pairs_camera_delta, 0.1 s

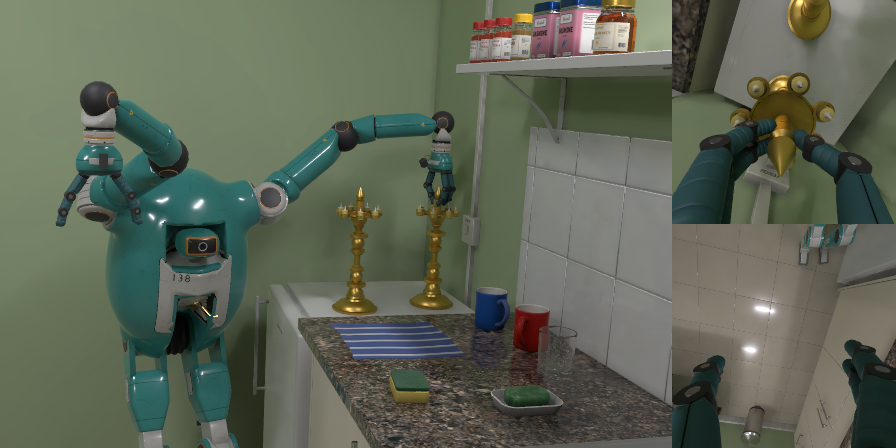R -474 -13 1552, -4 99 17, 89 -4 46, 126, tips 0 -75 146, 12 74 147, -12 74 147. L 310 -72 2357, -4 99 16, -59 -16 79, 16, tips 0 17 145, 12 -16 146, -12 -17 145. Base. Camera 633, 4 -99 -17

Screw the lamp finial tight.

R: position x=+0 y=+0 z=+0 | L: position x=+1 y=-1 z=-1 rotation rx=-1.2 ry=+26.1 rz=+4.4 grip=-15 thumb thumb_x=+0 thumb_y=-29 thumb_z=-16 index index_x=+0 index_y=+23 index_z=-10 middle middle_x=+0 middle_y=+20 middle_z=-9 | base forward=+0 left=+0 turn_left=+0.0
